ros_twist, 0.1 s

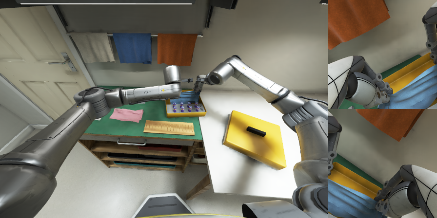R 711 -259 135, 13 10 -99, 99 -4 13, 0, tips 18 47 134, 26 58 137, 6 56 135, -11 52 131. L 714 -111 135, 13 -11 -99, -99 0 -13, 0, tips 18 -45 135, 30 -53 135, 6 -55 137, -11 -51 131. Base. Head -4 45. Camera 137 -7 564, 70 -4 -71, -6 -100 0

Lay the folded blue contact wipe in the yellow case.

right_twist: {linear: {x: -0.001, y: 0.000, z: -0.056}, angular: {x: 0.00, y: 0.00, z: 0.00}}
right_gripper: {position: 0.000}
right_thumb: {thumb_x: -0.005, thumb_y: -0.031, thumb_z: 0.016}
right_index: {index_x: 0.006, index_y: 0.019, index_z: 0.005}
right_middle: {middle_x: 0.000, middle_y: 0.010, middle_z: 0.000}
right_ring: {ring_x: 0.000, ring_y: 0.000, ring_z: 0.000}
left_twist: {linear: {x: -0.008, y: 0.000, z: -0.054}, angular: {x: 0.00, y: 0.00, z: 0.00}}
left_gripper: {position: 0.000}
left_thumb: {thumb_x: -0.010, thumb_y: 0.064, thumb_z: 0.040}
left_index: {index_x: 0.013, index_y: -0.030, index_z: 0.017}
left_middle: {middle_x: 0.002, middle_y: -0.021, middle_z: 0.011}
left_ring: {ring_x: 0.000, ring_y: 0.000, ring_z: 0.000}
cmd_vel: {linear: {x: 0.000, y: 0.000}, angular: {z: 0.00}}
head: {pan: 0.00, tilt: 0.00}
